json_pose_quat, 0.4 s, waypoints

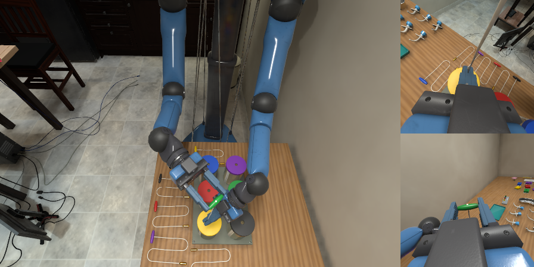R 770 43 1256, 62 78 -9, 78 -63 -1, 49. L 780 41 1018, 49 -62 -61, -78 -63 0, 1. Camera 916 27 1748, -57 -8 -82, -16 99 1
{"right": {"position": [0.770, 0.043, 1.256], "rotation": [0.295, -0.666, -0.317, -0.608], "gripper": 0.049}, "left": {"position": [0.780, 0.041, 1.018], "rotation": [0.190, 0.810, -0.389, 0.396], "gripper": 0.001}}

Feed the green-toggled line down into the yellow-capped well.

{"right": {"position": [0.771, 0.043, 1.229], "rotation": [0.292, -0.667, -0.314, -0.609], "gripper": 0.039}, "left": {"position": [0.780, 0.041, 0.990], "rotation": [0.189, 0.810, -0.389, 0.397], "gripper": 0.028}}
